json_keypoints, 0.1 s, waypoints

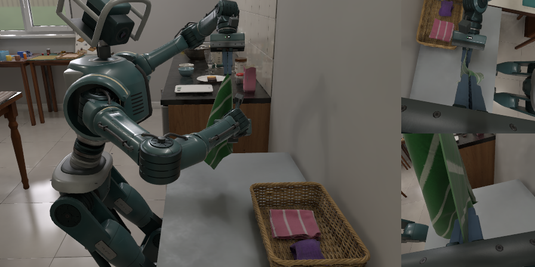R 424 -49 979, 0 88 -47, 100 0 1, 4. L 420 3 1169, -1 -46 -89, -100 6 -2, 2. Base. Camera 318 -1151 1395, 1 93 -36, 100 -1 -1
{"right": {"points": [423.6, -155.4, 1034.7, 412.1, -49.3, 978.8, 435.7, -49.2, 978.9]}, "left": {"points": [421.0, 57.8, 1275.8, 408.5, 3.6, 1168.9, 430.5, 2.2, 1169.3]}, "base": [0.0, 0.0, 0.000]}

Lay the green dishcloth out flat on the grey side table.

{"right": {"points": [424.2, -157.4, 1029.6, 411.1, -51.9, 972.4, 437.9, -51.8, 972.6]}, "left": {"points": [420.9, 58.7, 1274.4, 409.7, 2.7, 1168.4, 429.7, 2.3, 1168.3]}, "base": [-0.4, 0.3, 0.000]}
